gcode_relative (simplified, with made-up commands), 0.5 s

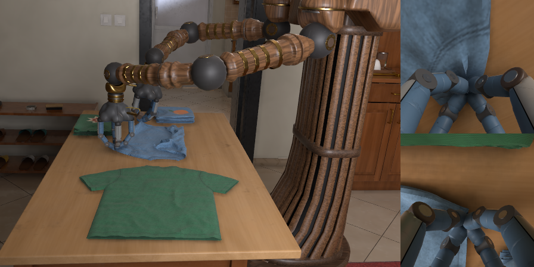R 695 -129 42, 19 -3 -98, -66 -74 -10, 4, tips 0 -14 175, 7 -2 171, 0 10 173, -11 1 173. L 787 139 14, 1 0 -100, -20 98 0, 7, tips 0 14 173, 11 2 171, 0 -12 172, -12 0 172. Base. Camera 661 1616 584, -13 -94 -33, -99 11 5

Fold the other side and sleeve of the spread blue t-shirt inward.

T1 G91 G1 X0.0 Y0.0 Z0.0 A0.0 B0.0 C0.0 S0.0
T2 G91 G1 X-2.8 Y-0.4 Z-0.2 A0.0 B0.0 C0.0 S0.0
T2 M100 (thumb) 0.0 -1.1 -0.5
T2 M100 (index) -2.3 0.0 -1.1
T2 M100 (middle) -0.1 2.1 -1.1
T2 M100 (ring) 2.1 -0.1 -1.1
